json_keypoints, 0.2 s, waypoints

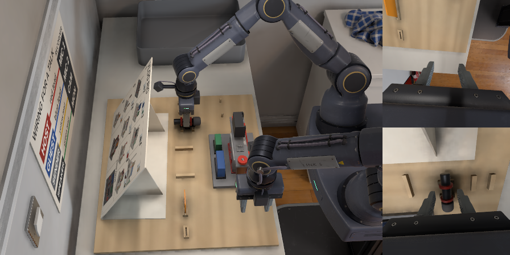R 559 -225 67, 0 0 -100, 0 -100 0, 45. L 399 206 199, 0 0 -100, -100 0 0, 50. Base. Camera 596 826 1263, -3 -64 -77, -100 5 0
{"right": {"points": [559.3, -224.3, 187.3, 559.4, -192.1, 67.2, 559.6, -257.2, 67.5]}, "left": {"points": [399.3, 206.4, 318.5, 364.1, 206.3, 198.6, 434.3, 206.0, 198.5]}, "base": [0.0, 0.0, 0.000]}

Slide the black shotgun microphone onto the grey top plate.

{"right": {"points": [559.4, -224.3, 169.5, 559.4, -212.2, 49.5, 559.5, -237.2, 49.6]}, "left": {"points": [398.9, 206.3, 318.7, 363.7, 206.3, 198.7, 433.9, 206.1, 198.6]}, "base": [-0.1, -0.1, 0.000]}
